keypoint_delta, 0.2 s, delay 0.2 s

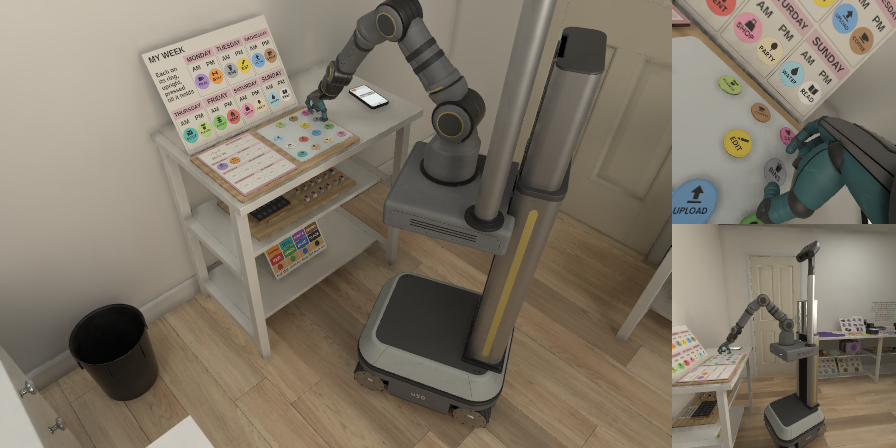R -68 852 1409, 0 100 -1, -59 0 81, 26, tips 14 13 91, 13 65 92, 5 37 62. Base. Camera 877, -1 68 73, 100 1 0

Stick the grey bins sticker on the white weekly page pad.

R501513501494500508504500493t500505499i501495499m500500499 B500500500
